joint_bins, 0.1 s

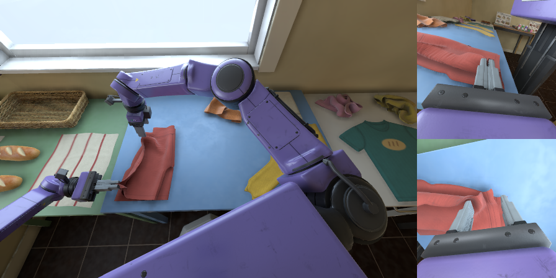R joints 105 -5 57 57 104 77 -40, 582 62 910, 4 12 -99, 93 -36 0, 57. L joints 70 63 72 85 142 102 -157, 395 209 876, -35 -94 -4, -94 35 0, 3. Torso joints 730. Base. Head -24 57. Camera 114 -28 1433, 49 -22 -84, -41 -91 0

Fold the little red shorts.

128 128 128 128 128 128 128 155 128 128 128 128 128 128 128 0 128 128 128 128 128 128
